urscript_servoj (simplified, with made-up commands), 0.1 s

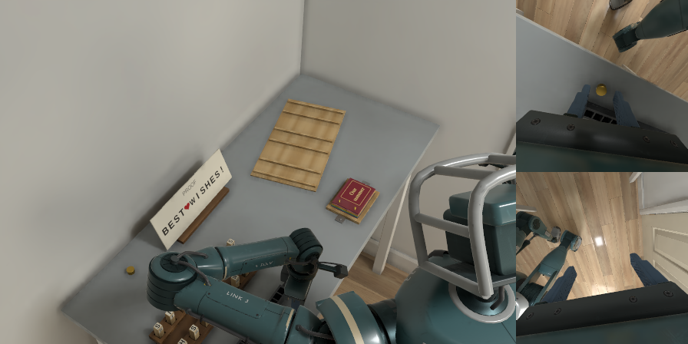R joints -8 124 3 132 -68 64 2, 314 -325 142, 0 0 -100, 61 -79 0, 95. L joints 98 52 -115 134 -99 73 -46, 309 182 29, -1 0 -100, -79 62 1, 42. Torso joints 351. Base. Camera -297 473 1155, 66 -21 -72, -30 -95 0
right: servoj([-0.1310, 2.1555, 0.0439, 2.3058, -1.1794, 1.1151, 0.0340])
right: rq_move(34)
left: servoj([1.7177, 0.9089, -2.0120, 2.3405, -1.7235, 1.2782, -0.8037])
left: rq_move(158)
set_torso([0.351])
set_base([0.000, 0.000, 0.0000])

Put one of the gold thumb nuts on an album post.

left: servoj([1.6852, 0.9039, -2.0155, 2.3273, -1.7554, 1.2670, -0.6799])
left: rq_move(172)
set_base([0.000, 0.000, 0.0001])
